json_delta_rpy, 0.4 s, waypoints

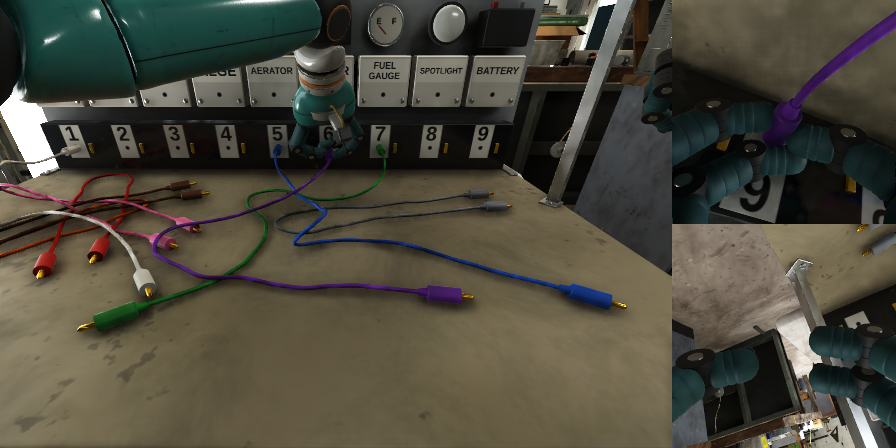R 505 -344 131, 67 0 -74, 28 93 25, 26, tips 0 -22 130, 12 21 131, -12 21 131. L 721 14 41, 56 -2 -83, -26 94 -20, 0, tips 0 10 129, 12 -12 132, -12 5 128. Base. Head 0 29. Camera 191 0 193, 88 0 -48, 0 -100 0

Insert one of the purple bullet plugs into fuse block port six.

{"right": {"position": {"x": -0.2, "y": -0.4, "z": 0.7}, "grip": 0.20, "thumb": {"thumb_x": 0.0, "thumb_y": 0.1, "thumb_z": 0.0}, "index": {"index_x": 0.0, "index_y": -0.2, "index_z": -0.1}, "middle": {"middle_x": 0.0, "middle_y": 0.7, "middle_z": 0.1}}, "left": {"position": {"x": 4.2, "y": 0.6, "z": -1.1}, "rotation": {"roll": 0.0, "pitch": -2.2, "yaw": 0.0}, "thumb": {"thumb_x": 0.0, "thumb_y": -8.0, "thumb_z": -5.0}, "index": {"index_x": 0.0, "index_y": 11.0, "index_z": -5.0}, "middle": {"middle_x": 0.0, "middle_y": 1.0, "middle_z": -1.0}}, "base": {"forward": 0.0, "left": -0.3, "turn_left": 0.0}}
